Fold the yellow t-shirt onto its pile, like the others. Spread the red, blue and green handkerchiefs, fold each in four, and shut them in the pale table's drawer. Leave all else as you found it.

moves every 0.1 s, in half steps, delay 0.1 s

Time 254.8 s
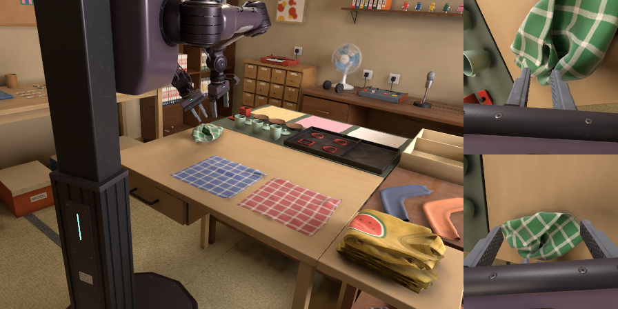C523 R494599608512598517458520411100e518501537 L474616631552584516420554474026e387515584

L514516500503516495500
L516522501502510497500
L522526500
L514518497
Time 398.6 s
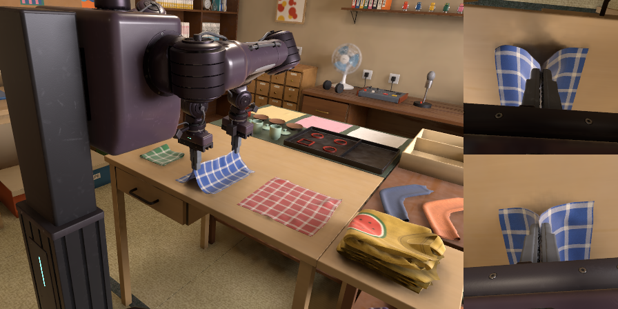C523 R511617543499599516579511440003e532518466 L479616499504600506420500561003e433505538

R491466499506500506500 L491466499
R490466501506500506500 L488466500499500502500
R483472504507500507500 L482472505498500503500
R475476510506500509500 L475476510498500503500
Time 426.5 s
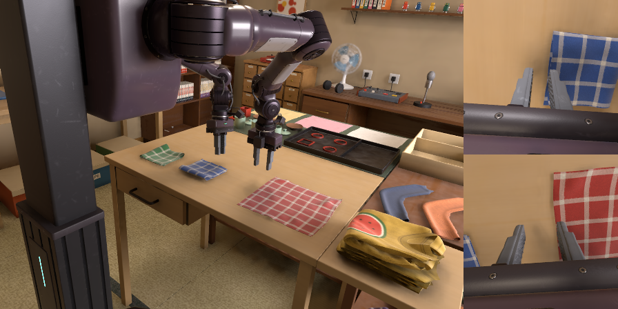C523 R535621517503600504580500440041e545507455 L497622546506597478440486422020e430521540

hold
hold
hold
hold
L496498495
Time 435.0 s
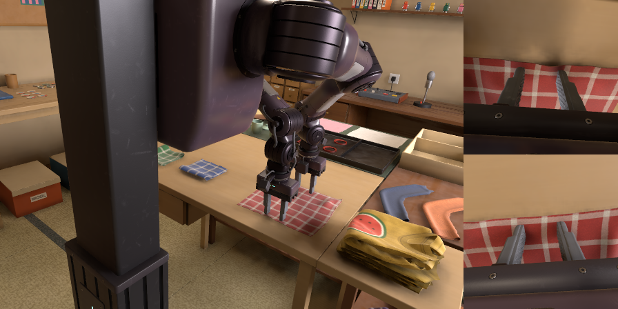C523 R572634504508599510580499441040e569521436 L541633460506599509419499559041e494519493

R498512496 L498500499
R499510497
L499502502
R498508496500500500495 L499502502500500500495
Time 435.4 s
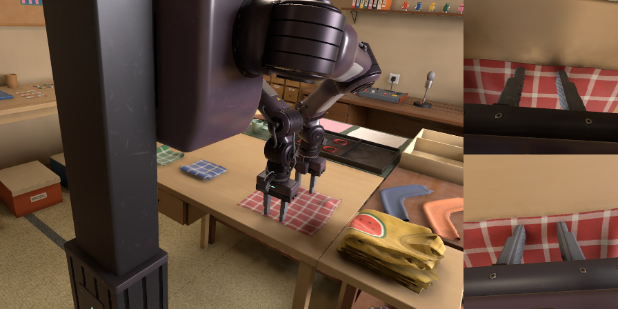C523 R572634504507599510580500441040e568521436 L541634460506599509419500559041e494519493

L498502499
R496508495500500500490 L498502499500500500490
R496508495498500499490 L497502498500500500490
L497502498500500500495
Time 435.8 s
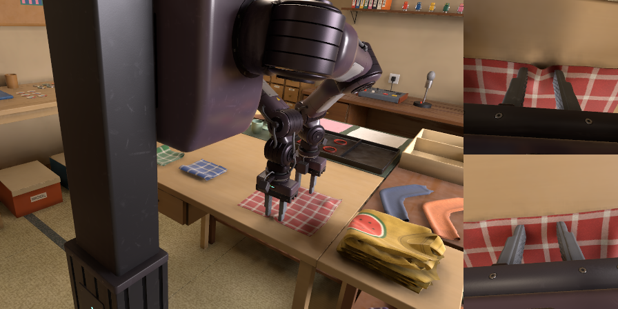C523 R572634504507599510580500441031e569521436 L541634460506599509419500559031e494519493

R495508492500500500497
R495508492500500500493 L495502497500500500496
hold
R494508491500500500490 L495502497500500500496
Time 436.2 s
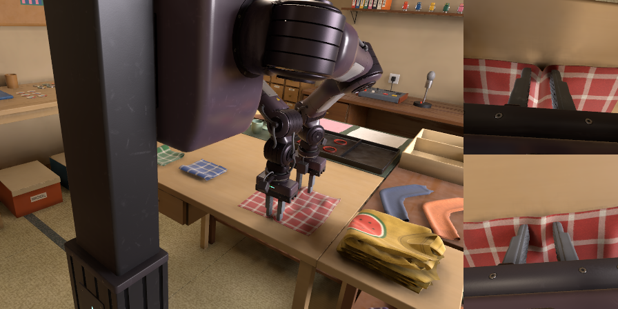C523 R571634504507599510580500441024e569521436 L541634459506599509419500559024e493519493

hold
R495510492498500499496 L495502497500500500496
R494510491
R494510491499500502495 L495504497500500500497
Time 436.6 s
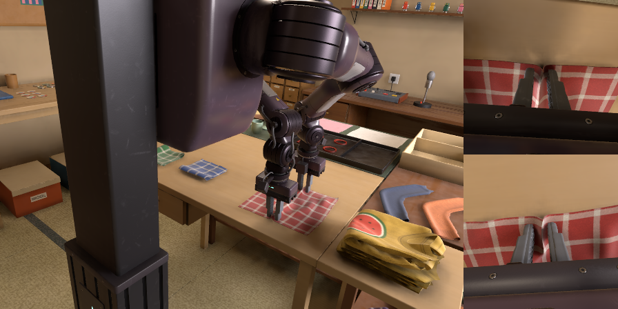C523 R571634504508599510580500440017e569520436 L541634459507599509419500559017e493519493

R495510490 L496504495
R497510491498498499494 L496502495500500500493
R497508491498498499494 L494502494500500500493
L495502497500500500495
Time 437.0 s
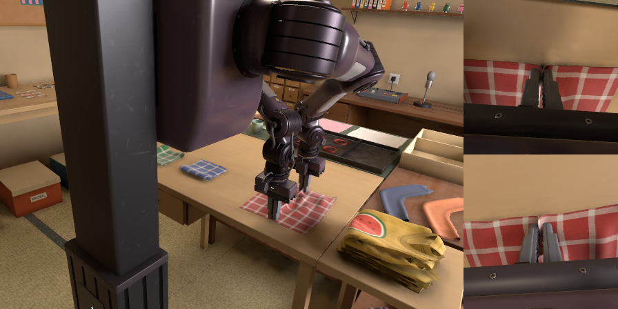C523 R571634503508599510581500441005e570520436 L540634458507599509419500559004e493520493

R495510492
L497504498
hold
L497502498
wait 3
R495494492499502502500 L497488498
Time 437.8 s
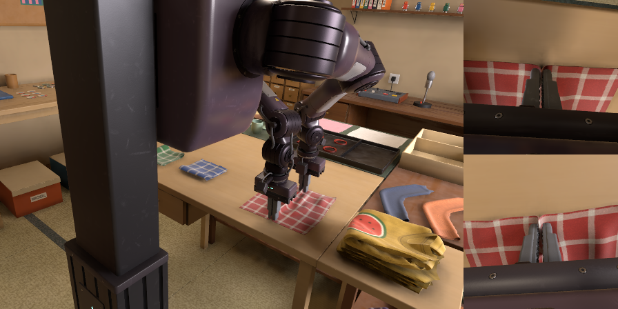C523 R571634503508599510581500441005e570520435 L540634458507599509419500559003e493520493

R495480492501502503500 L496474499499502502500
R498470496501500503495 L497468501
R497470498501500503500 L497472498
R497470498502502504500 L495474497
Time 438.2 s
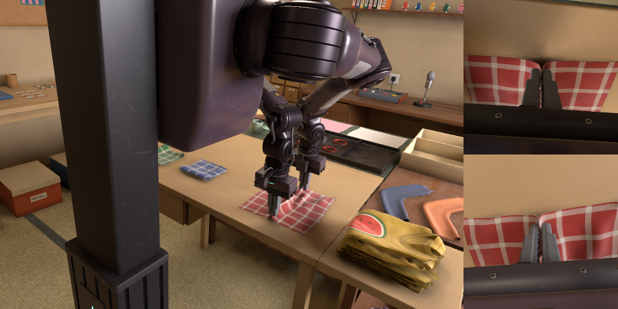C523 R570630502506599510580501440004e573516434 L540629458506599508420500560003e493516495

R495472497 L494472498499502502500
R496470499502500501500 L494470501
R491468499503500502500 L492468502499500502500
R491464499 L488466500496500502500
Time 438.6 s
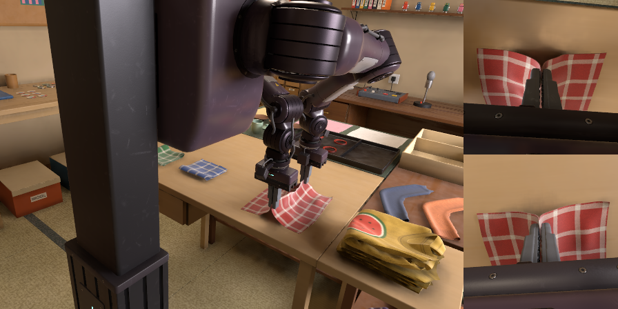C523 R570624502504599512580504440003e577512431 L539623458505600508420500560003e491512497

R491464499502500504500 L490466501
R490466501 L490466501499500502500
R491466499503500502500 L488466500498500503500
R491464499 L489466498496500502500
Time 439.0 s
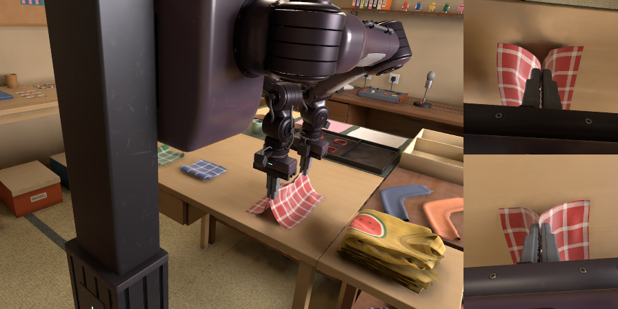C523 R568616502502599514580507440003e580508429 L537615459504600506420500560003e489508500

R491466499503500502500 L488466500
R482472505504500505500 L482472505499500502500
R473476511504502505500e501500503 L473476511e483478515
R471478512504502505500e494492506 L468478513499500502500
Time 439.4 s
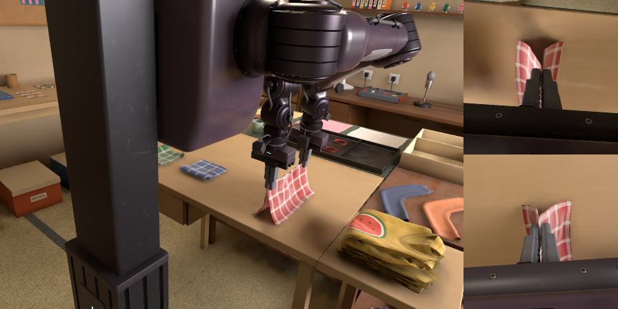C523 R565609503500599517579511440003e581505428 L534608459503600504420500560003e486503503

R469480511505500508500 L467480514
R468478513506500506500 L467480514501500503500
R471478512506500506500 L468478513501500503500
R471478512506500506500 L471478512
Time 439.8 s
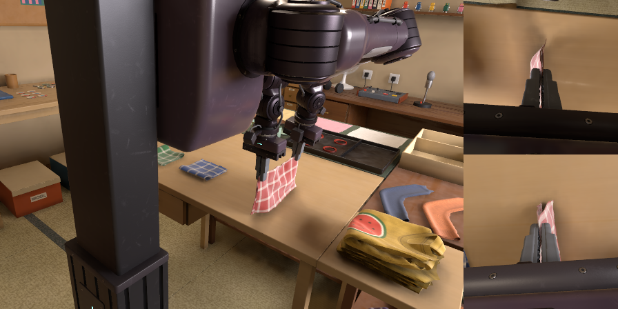C523 R559605506495598520578516440003e581503428 L527604463501600504420499560003e480499507

R471480512505500508500 L470480514499500502500
R466486516506500509500 L463488516501500503500
R461494520506500509500 L458494520501500503500
R458498520506500509500 L457498522501500503500
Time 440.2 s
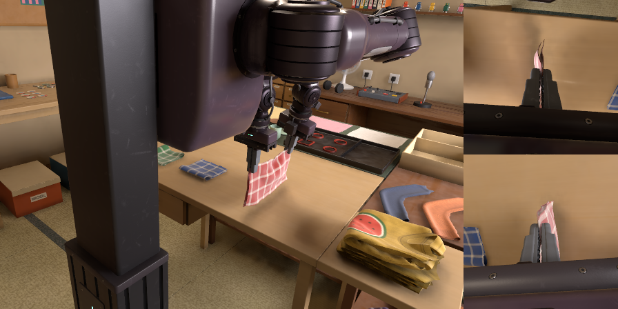C523 R552601510489596524577523441003e581503428 L520600466500600504420498560003e473497510

R457498522509500508500 L457498522501500503500
R458498520509500508500 L456498519501500503500
R458498520506500509500 L456498519501500503500
R460496522508500510500 L458498520501500503500
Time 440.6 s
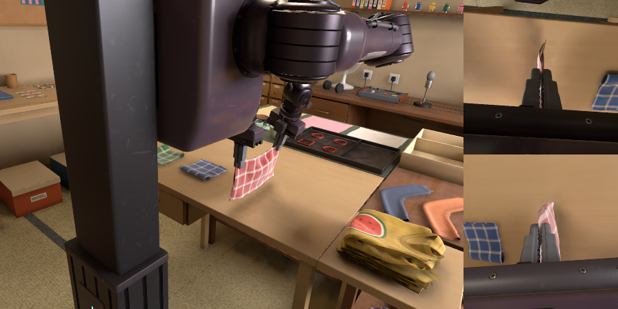C523 R543601515483594529575531442003e579506430 L510600472498600504420496560003e464496514

R458498520508500510500 L457498522501500503500e466490509
R462500518506500509500 L461500520501500506500
R466500519506500506500 L466502519
R469502515506500506500 L467502517501500503500
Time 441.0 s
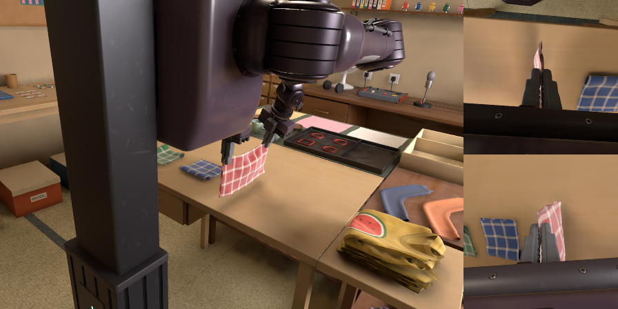C523 R534601520477591534573539444003e576509432 L501600477495600504420494560003e457495516

R467502514505500508500 L467500517501500503500
R469500515505500508500 L467502517502500504500
R466500516505498508500 L467502514
R467502517506498506500 L469502515501500503500
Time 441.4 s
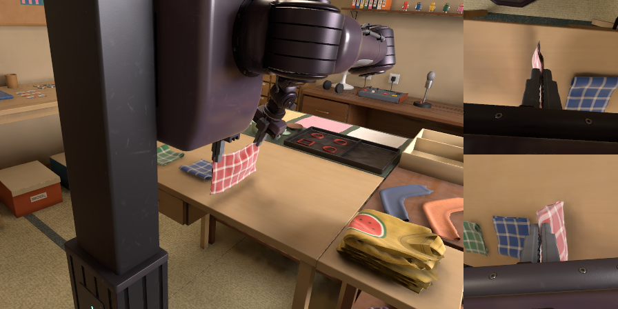C523 R527602524472589537571545446003e573512434 L494601481493600505421492560003e449494518

R469502515506500506500 L467502517502500504500
R469502515505500508500 L467502517
R471500515505500508500 L470502514501500503500
R481498507 L481500507
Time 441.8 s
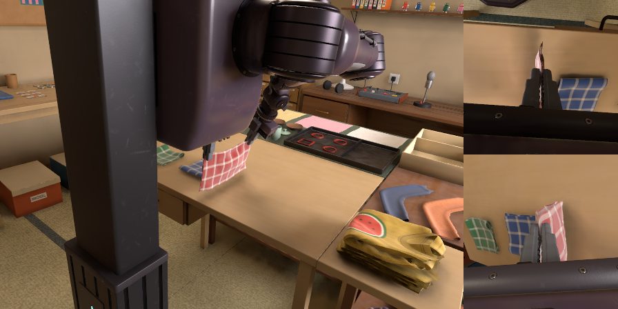C523 R520603528467586539569550448003e570516436 L487602485492599506421490560003e442495519

hold
hold
R502498497
hold
